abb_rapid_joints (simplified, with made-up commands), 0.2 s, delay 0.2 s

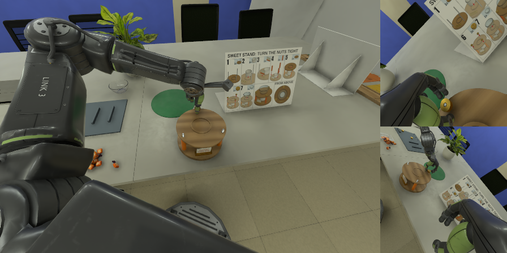R joints 130 67 -98 89 -54 89 151, 423 -320 345, -2 -2 -100, 51 86 -3, 36, tips 15 21 125, 23 72 125, 6 73 125, -10 40 66, -22 39 60. L joints 114 36 -115 112 67 -74 96, 505 140 129, -2 0 -100, -97 -25 1, 38, tips 15 -21 124, 24 -73 125, 6 -73 125, -10 -40 66, -21 -39 59. Torso joints 296. Base. Head 20 50. Camera 94 25 510, 60 22 -77, 34 -94 0
T_ROB_R: MoveAbsJ [130.2,67.1,-97.5,89.2,-54.3,89.2,151.2], v10, fine, tool0;
T_ROB_R: g_MoveTo 36.0;
T_ROB_R: Set_thumb [15.1,21.2,124.6];
T_ROB_R: Set_index [23.1,72.0,125.2];
T_ROB_R: Set_middle [5.8,72.6,125.2];
T_ROB_R: Set_ring [-9.7,40.0,65.9];
T_ROB_R: Set_little [-21.5,38.7,59.7];
T_ROB_L: MoveAbsJ [113.8,35.7,-114.9,112.4,66.5,-73.7,95.6], v10, fine, tool0;
T_ROB_L: g_MoveTo 37.6;
T_ROB_L: Set_thumb [15.0,-20.6,124.1];
T_ROB_L: Set_index [23.6,-73.1,125.2];
T_ROB_L: Set_middle [6.0,-73.4,124.9];
T_ROB_L: Set_ring [-9.7,-40.3,65.9];
T_ROB_L: Set_little [-20.8,-39.3,59.4];
Set_torso [296.4];
Set_base [0.0,0.0,0.0];
Set_head [20.1,50.4];

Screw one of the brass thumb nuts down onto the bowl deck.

T_ROB_R: MoveAbsJ [130.3,67.0,-97.5,89.1,-54.2,89.3,151.3], v10, fine, tool0;
T_ROB_R: g_MoveTo 36.2;
T_ROB_R: Set_thumb [15.3,21.4,124.8];
T_ROB_R: Set_index [23.2,71.9,125.2];
T_ROB_R: Set_middle [5.8,72.7,125.2];
T_ROB_R: Set_ring [-9.7,40.0,65.0];
T_ROB_R: Set_little [-21.3,38.6,59.7];
T_ROB_L: MoveAbsJ [111.2,20.6,-113.6,96.4,82.2,-98.0,132.3], v400, fine, tool0;
T_ROB_L: g_MoveTo 37.9;
T_ROB_L: Set_thumb [14.8,-20.6,124.1];
T_ROB_L: Set_index [23.4,-73.4,125.2];
T_ROB_L: Set_middle [6.0,-73.9,124.9];
T_ROB_L: Set_little [-20.6,-39.3,59.5];
Set_torso [295.3];
